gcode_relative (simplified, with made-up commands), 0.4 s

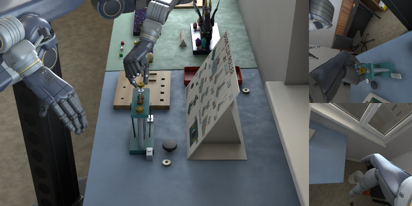R 362 -471 386, 0 0 -100, 100 0 0, 96, tips 15 -12 123, 21 106 124, 4 106 125, -13 107 122, -28 104 102. L 306 15 196, 35 -24 -91, 56 83 0, 10, tips 15 -29 124, 15 -64 125, 6 -45 63, -10 -43 56, -22 -41 51. Base. Camera 1014 -1256 1100, -38 73 -56, 90 44 -3

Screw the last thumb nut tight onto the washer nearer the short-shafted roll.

T2 G91 G1 X0.4 Y0.4 Z-6.1 A0.0 B0.0 C0.0 S0.0
